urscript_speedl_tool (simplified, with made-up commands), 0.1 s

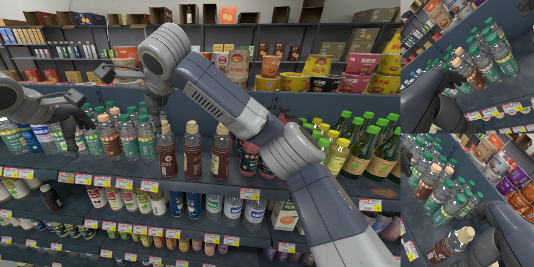R -132 194 443, -7 98 19, -40 -20 90, 88, tips 15 -5 124, 21 98 126, 4 98 126, -12 99 121, -28 100 105. L -324 235 396, -3 98 20, 15 21 -97, 96, tips 15 12 123, 21 -106 124, 4 -106 125, -13 -107 122, -28 -104 102. Camera 458, 0 48 88, 100 0 0

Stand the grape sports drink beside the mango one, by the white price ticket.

right: speedl(in_tool([0.023, -0.048, -0.012, 0.00, 0.00, 0.00]), a=5)
right: rq_move(20)
right: set_thumb([0.000, 0.000, 0.000])
right: set_index([0.000, 0.000, 0.000])
right: set_middle([0.000, 0.000, 0.000])
right: set_ring([0.000, 0.000, 0.000])
right: set_little([0.000, 0.000, 0.000])
left: speedl(in_tool([0.000, 0.000, 0.000, 0.00, 0.00, 0.00]), a=5)
left: rq_move(0)
left: set_thumb([0.000, 0.000, 0.000])
left: set_index([0.000, 0.000, 0.000])
left: set_middle([0.000, 0.000, 0.000])
left: set_ring([0.000, 0.000, 0.000])
left: set_little([0.000, 0.000, 0.000])
